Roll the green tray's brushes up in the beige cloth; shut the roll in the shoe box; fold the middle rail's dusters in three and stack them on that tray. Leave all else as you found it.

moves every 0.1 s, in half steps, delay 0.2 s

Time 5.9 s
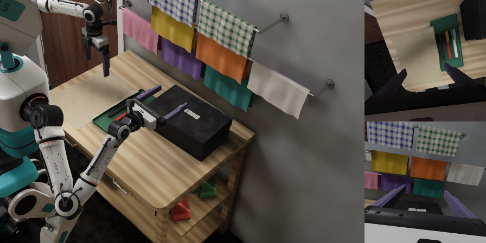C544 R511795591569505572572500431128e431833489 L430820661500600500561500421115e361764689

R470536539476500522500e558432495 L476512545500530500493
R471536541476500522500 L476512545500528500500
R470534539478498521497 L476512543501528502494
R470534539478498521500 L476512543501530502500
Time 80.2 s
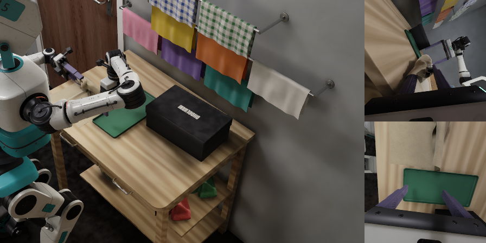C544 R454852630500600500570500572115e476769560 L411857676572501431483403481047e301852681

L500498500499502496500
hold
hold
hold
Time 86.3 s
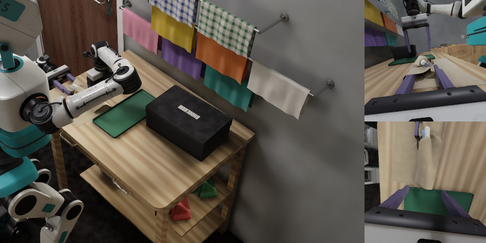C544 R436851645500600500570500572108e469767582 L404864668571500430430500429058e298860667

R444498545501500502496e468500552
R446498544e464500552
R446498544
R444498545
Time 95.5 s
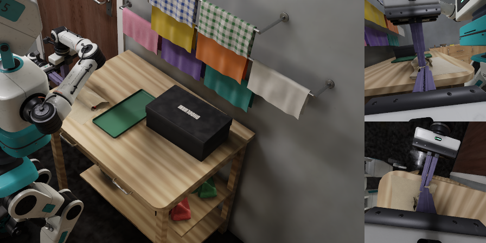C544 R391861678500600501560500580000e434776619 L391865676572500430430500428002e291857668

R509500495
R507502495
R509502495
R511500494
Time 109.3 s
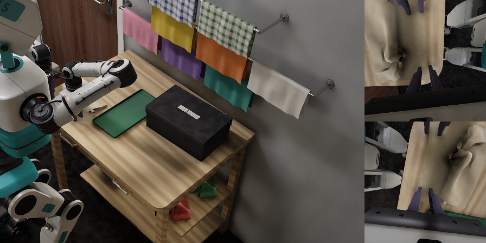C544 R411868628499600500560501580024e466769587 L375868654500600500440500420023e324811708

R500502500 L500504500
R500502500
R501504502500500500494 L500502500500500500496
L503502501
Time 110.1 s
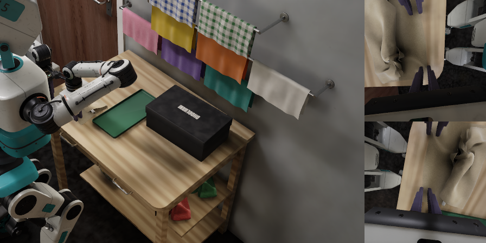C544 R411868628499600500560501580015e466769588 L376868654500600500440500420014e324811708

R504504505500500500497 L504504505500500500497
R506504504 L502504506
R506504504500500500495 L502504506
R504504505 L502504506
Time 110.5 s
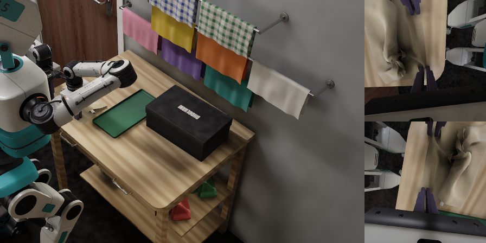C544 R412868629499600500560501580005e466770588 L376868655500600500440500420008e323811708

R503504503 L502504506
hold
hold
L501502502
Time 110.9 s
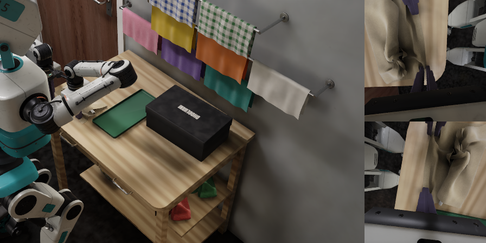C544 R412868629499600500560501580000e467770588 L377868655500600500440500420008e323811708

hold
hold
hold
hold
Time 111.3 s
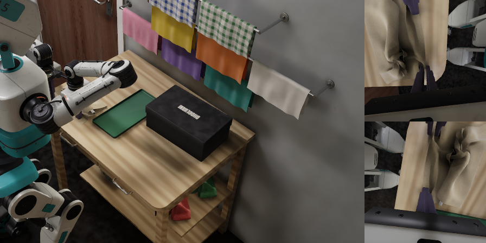C544 R412868629499600500560501580000e467770588 L377868655500600500440500420008e323811708

hold
hold
hold
hold
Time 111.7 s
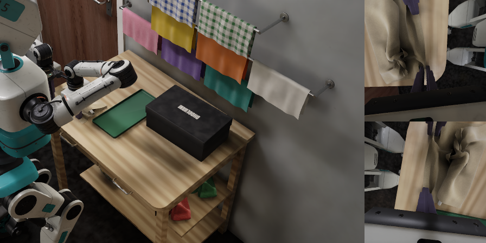C544 R412868629499600500560501580000e467770588 L377868655500600500440500420008e323811708

hold
hold
hold
hold
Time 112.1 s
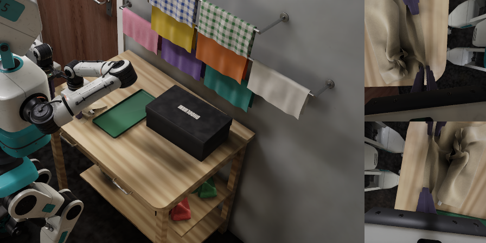C544 R412868629499600500560501580000e467770588 L377868655500600500440500420008e323811708

hold
hold
hold
hold
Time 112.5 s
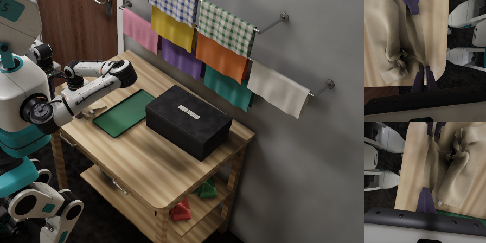C544 R412868629499600500560501580000e467770588 L377868655500600500440500420008e323811708

hold
hold
hold
hold
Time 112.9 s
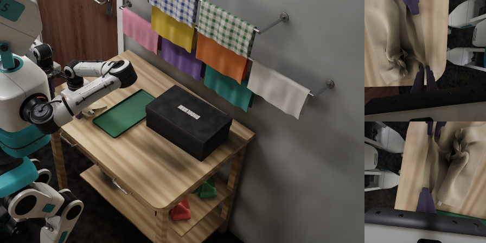C544 R412868629499600500560501580000e467770588 L377868655500600500440500420008e323811708

hold
hold
R503494501501500497513 L501492502500500500505
R503482501501500497526 L501480502503500501518
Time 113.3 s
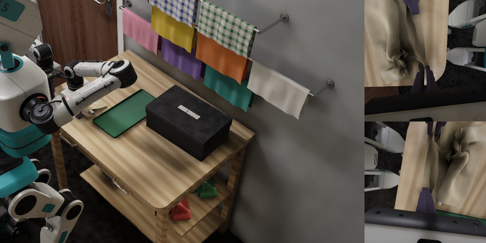C544 R412868629499600500560501580000e467770588 L377868655500600500440500420008e323811708

R501480502 L501480502
R503486501500500500533 L503486501500500500534
R504488505 L503488503
R504488505 L504490505
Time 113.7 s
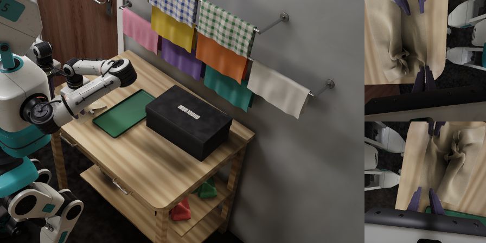C544 R412865630500600500560500580039e466768587 L377864656500600500440500420004e325809708

L501494502
L500498500
R500500500
hold
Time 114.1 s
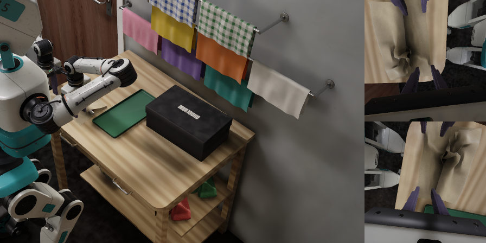C544 R413863630500600500560500580039e466767586 L377863656500600500440500420038e325808708

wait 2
R499508498 L501510502
R497518497 L501518502
R496522495 L501522504
R497518497 L503520503
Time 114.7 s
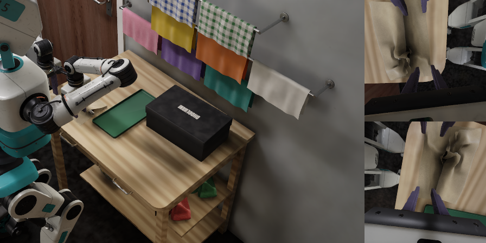C544 R413864630500600500560500580039e467768587 L377864656500600500440500420038e324809708

R497510497
R499504498 L500504500
hold
hold
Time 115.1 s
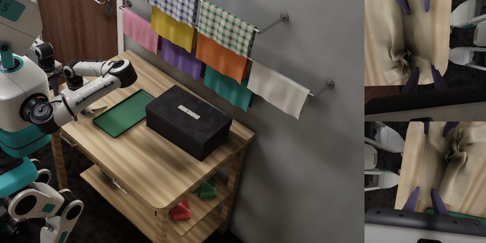C544 R412867629500600500560500580039e466769588 L378867657500600500440500420038e324810708

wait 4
R500502500 L500502500
R500504500
R500506500 L500504500
R500506500
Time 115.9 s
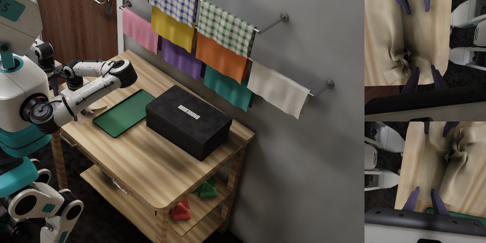C544 R412868629500600500560500580039e467770588 L378868657500600500440500420038e324811708

R500506500 L500502500
L500504500
hold
R500504500500500500494 L500504500500500500495
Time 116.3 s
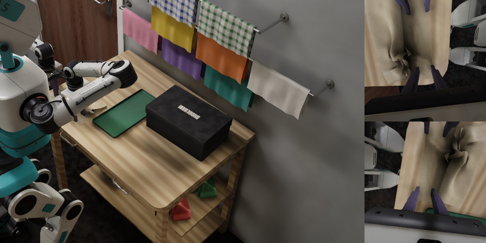C544 R412868629500600500560500580039e467770588 L378868657500600500440500420038e323811708

R501504502
R501506504500500500490 L503504501500500500490
L503504503
R503504503500500500494 L503504503500500500495
L501504504
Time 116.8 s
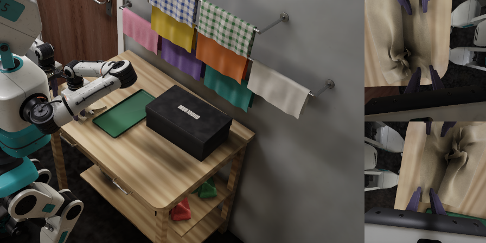C544 R412868630500600500560500580029e467770588 L378868657500600500440500420028e324811708

R503506503500500500495 L501504504500500500495
R503506503 L504504505
R503506503500500500495 L504504505500500500495
R503506503
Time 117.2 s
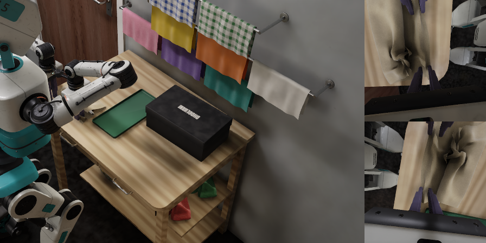C544 R413868630500600500560500580018e467770588 L378868657500600500440500420019e323811708

R503506503500500500496 L501504504500500500495
L502504506
R503506503500500500497 L504504505502500499497
hold
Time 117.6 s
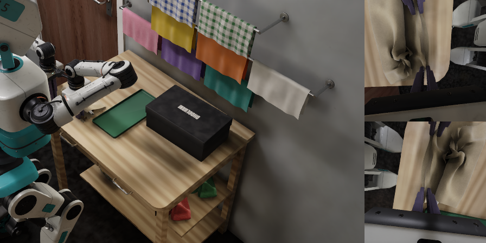C544 R413868631500600500560500580010e467770588 L379868658500600500440499420009e323811708

R503506503 L501506504500500500495
L501506504
R505504502499500498500 L501506504
hold
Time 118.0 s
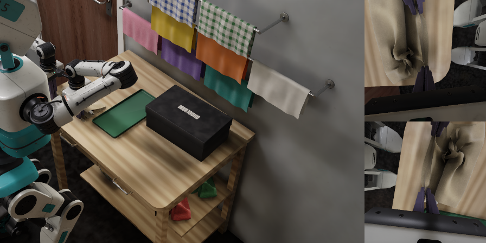C544 R413868631499600500560500580007e467771588 L379868658500600500440500420002e323811708

R503506501
hold
hold
hold
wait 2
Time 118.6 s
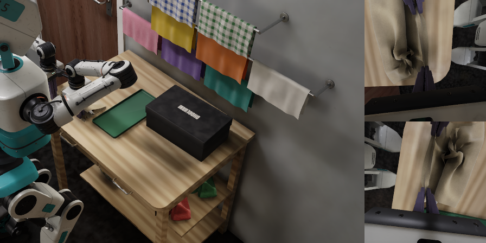C544 R413868631500600500560500580007e467770588 L379868658500600500440500420002e323811708

hold
hold
hold
hold
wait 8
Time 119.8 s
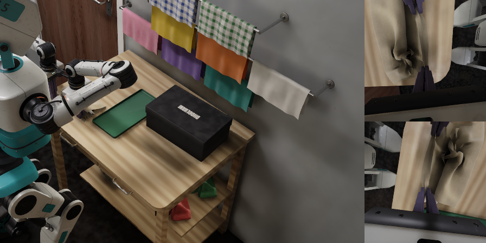C544 R413868631500600500560500580007e467770588 L379868658500600500440500420002e323811708

hold
hold
hold
hold
hold
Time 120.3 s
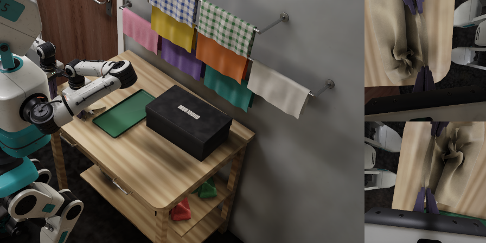C544 R413868631500600500560500580007e467770588 L379868658500600500440500420002e323811708

hold
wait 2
R503502501500502500500 L501502502
R503500501500504500500 L501500502
R502498499 L500496500500502500500
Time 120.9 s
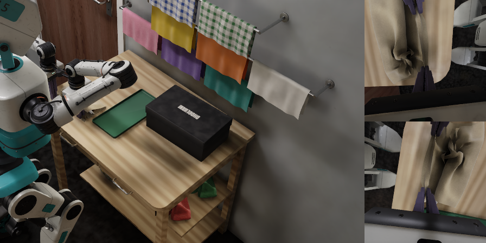C544 R413868631500600500560500580007e467770588 L379868658500600500440500420002e323811708

R502494499 L500492500
R501488502500500500495 L503488501
R504482505500502500500 L507484506500502500500
R518474513504506499500 L522474519503506497500
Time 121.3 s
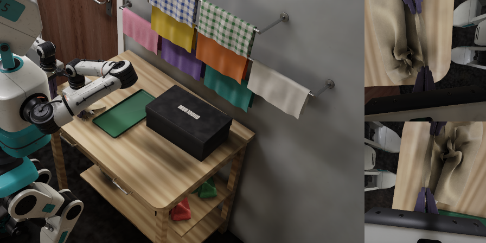C544 R414867631500600500561500579004e467770587 L379867659500600500439500421002e324810708

R530468523505508496500 L535466532505506496500
R531466525503506497500 L537466531505506496500
R526466522503504497500 L532466528503504497500
R524466519503504497500 L529466525503504497500
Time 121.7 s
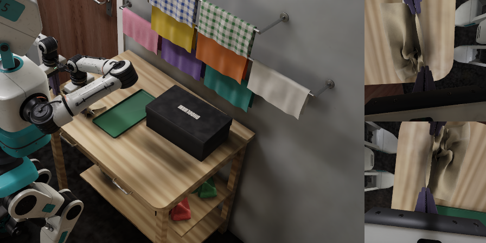C544 R418861635502600502564497576002e467767584 L384861663502600502436503423002e326806709

R524466519503504497500 L526466524503504497500e508466503
R525466521503504497500e496482491 L528466524503504497500e508454503
R525466521503504497500e495480493 L529466525503504497500e510462503
R525466521503504497500 L529466525503504497500
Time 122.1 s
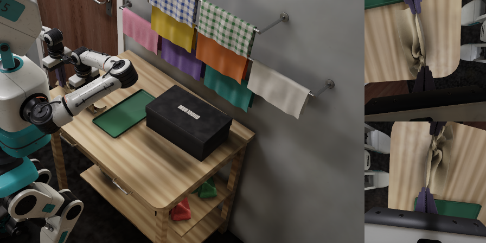C544 R423854639504600504566494574002e467764582 L391853669504600504434506425002e328799709

R524468519503504497500 L527466526503504497500
R524468519503504497500 L528466524503504497500
R526466522 L528466524503502497500
R526466522501502497500e497494499 L526468524504502499500e512468498
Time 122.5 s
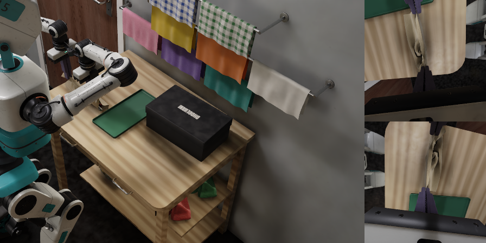C544 R429846644506600506568491572002e467761580 L397846674506600506432508427002e330794709

R524466523503500497500e495486498 L524466525506500498500e507458497
R526466522503500497500e493484498 L524466523503500497500e507466497
R526466522503500497500 L526466522502500495500e507480497
R526466522503500497500 L526466522503500497500e511482496
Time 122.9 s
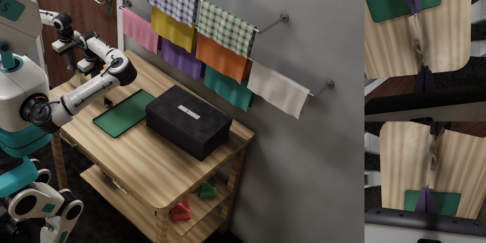C544 R434838649508599508569489572002e466758579 L402838680508599509431511428002e333787708

R523468521503500497500 L523468521503500497500
R514480514 L514480514
hold
hold
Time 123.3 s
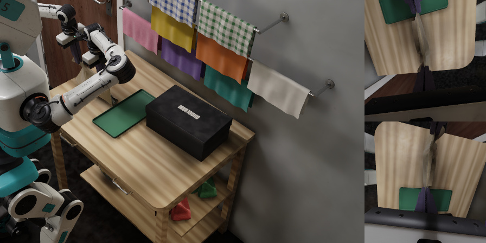C544 R439832653509599510569486571002e465757579 L408831684510599510431514428002e335784708

hold
hold
hold
hold
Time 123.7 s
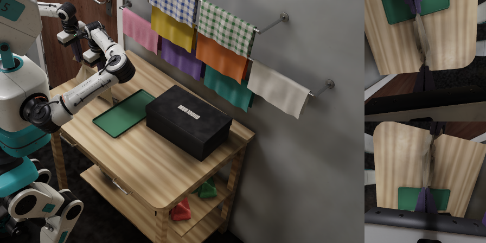C544 R439831654510599510569486571002e465757580 L408831684510599510431514429002e335784708

hold
hold
hold
hold
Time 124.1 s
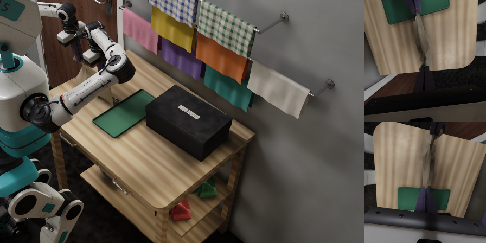C544 R439831654510599510569486571002e465757580 L408831684510599510431514429002e335784708

hold
hold
hold
hold
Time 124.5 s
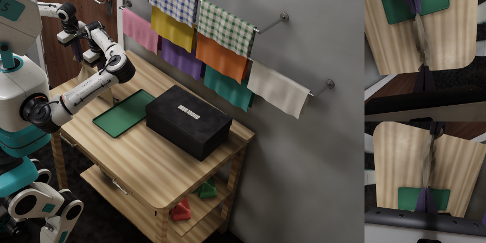C544 R439831654510599510569486571002e465757580 L408831684510599510431514429002e335784708

hold
hold
hold
R511482511503500497500 L512482510504500499500
R521466522506500493500 L522466519507500497500e508466493
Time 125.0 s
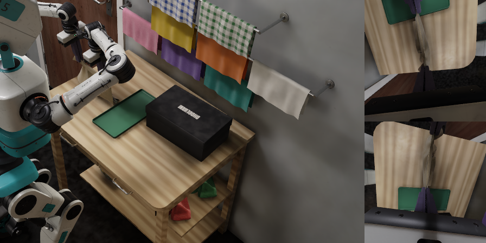C544 R439831654510599510569486571002e465757580 L408831684510599510432514429002e335784708

R525460527506500493500 L526460524507500495500e503456492
R523462528506500493500 L525462527506500493500e500466494
R524462529508500493500 L526462529507500491500
R525464527508500493500 L525464527508502493500
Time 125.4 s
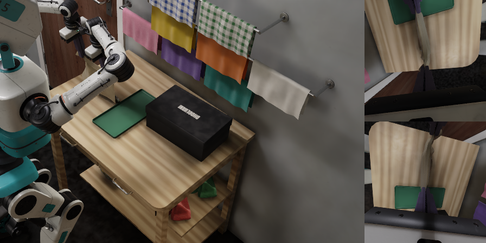C544 R444824658513598514568481571002e463755580 L412824689512598514432519429002e336777706

R525462527508500493500 L525462527508500493500
R523464528508500493500 L523464528508500493500
R523464528508500493500 L523464528508500493500
R523466526506502493500e488486507 L523466526506500493500
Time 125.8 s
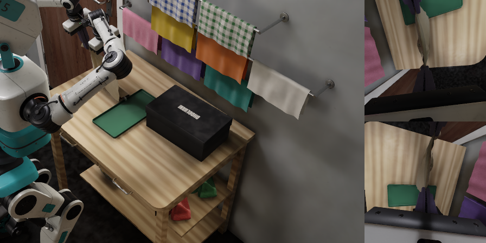C544 R449816664518596519567474569002e462753581 L417816695518597519433526431002e338773705

R515478516e489488504 L515478516
R505492507501500497500 L505492507
hold
hold
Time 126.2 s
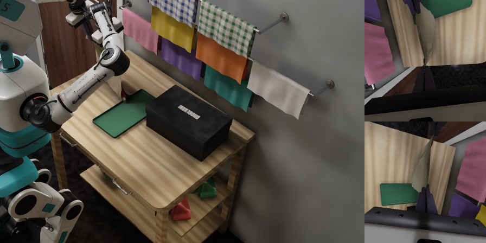C544 R452811669522595522567469568002e460751582 L421811699521595522434530432002e339772704

hold
hold
hold
hold
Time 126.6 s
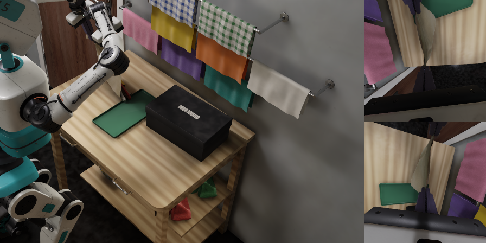C544 R452811669522595522566469568002e460751582 L421811699521595522434531432002e339772704

hold
hold
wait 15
R485516484499500503500 L485514484498500501500
R472532470496500506500 L470530471496500501500
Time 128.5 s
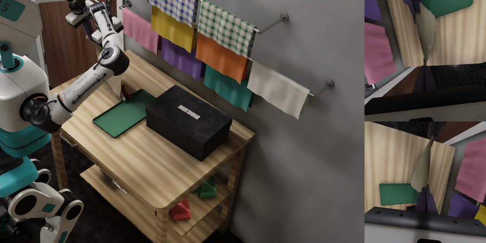C544 R452811669522595522566469568002e460751582 L421811699521595522434531432002e339772704

R466536466496500506500 L464536467495500504500
R464536467494500507500 L464536467494500507500
R463536465494500507500 L465536464494500507500
R463536465494500507500e505502492 L465536464493500505500
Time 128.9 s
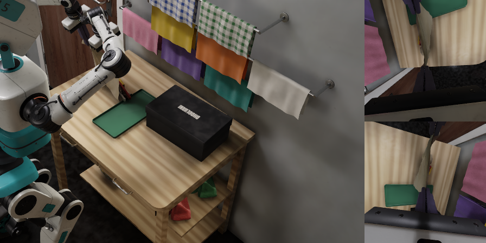C544 R447817663519596520567472569002e462753580 L415817693519596520433528431002e335775706

R466538466495500504500 L464538467493500505500
R466538466495500504500 L464540467496500506500
R466540466494500507500 L466540466496500506500e487510505
R464540467494498507500 L466540466494500507500
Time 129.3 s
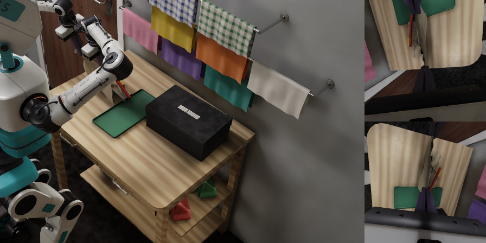C544 R439825655516597516568478570002e464753578 L407825686516597516432523430002e331779708

R464540467493500505500 L464540467494500507500
R464540467495500504500 L464542467493500505500
R463542465496500506500e503508501 L466542466493500505500
R465544464494500507500e503508503 L466542466496500506500
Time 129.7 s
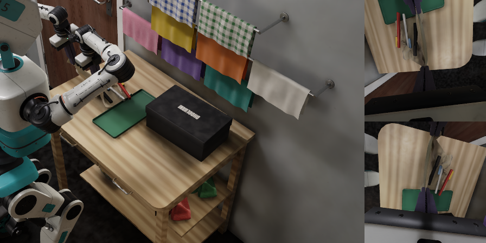C544 R431834648512599512569483571002e465756578 L400834678512598513432517429002e328783709

R466544466494500507500e503510507 L463544465496500506500
R464546467496500506500 L464546467493500505500
R464546467495500504500 L464548467493500505500
R466546466493500505500 L466546466494500507500
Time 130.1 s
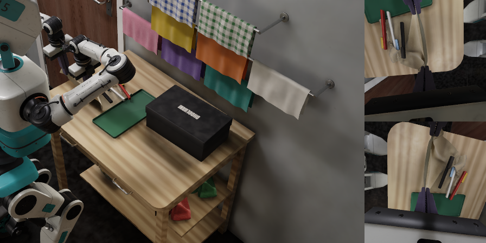C544 R423844640508599509569488571002e466758579 L392844671509599509431512428002e326787709

R463548465494500507500 L466546466496500506500
R463548465496500506500 L466548466495502504500
R464548467496500506500 L463548465493502505500
R466548466495500504500e497516520 L464550467494500507500
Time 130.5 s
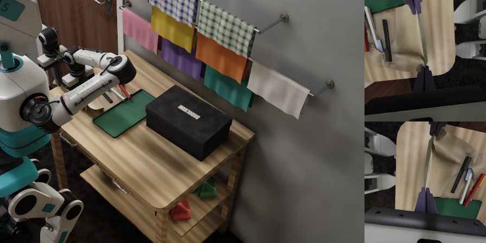C544 R416854633504600505569494572002e466762583 L385854663505600505431507428002e325793710

R466550466495500504500e494518524 L466550466496500506500
R466546468496500506500e496522523 L466546468495500504500e497522499
R480528480 L480528480
R493508494
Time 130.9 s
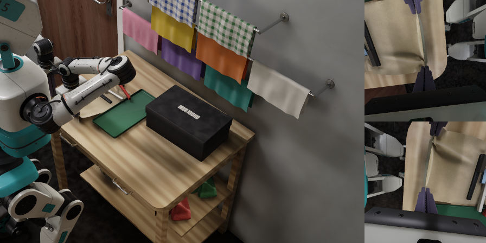C544 R408865625501600501569498572002e465766588 L377865656501600501430502428002e324799710

R499500498498500501500
R500500500
hold
R500500500500500500524 L500500500500500500524
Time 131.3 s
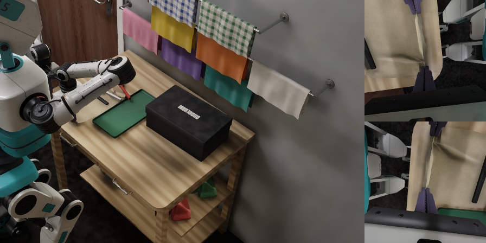C544 R406867623500600500570500572002e465767589 L375867654501600500430501428002e324799710

L500500500499500503500
R500498500500500500527 L500498500499500503527
R500486500 L500486500
R500472500500500500513 L500472500500500500509
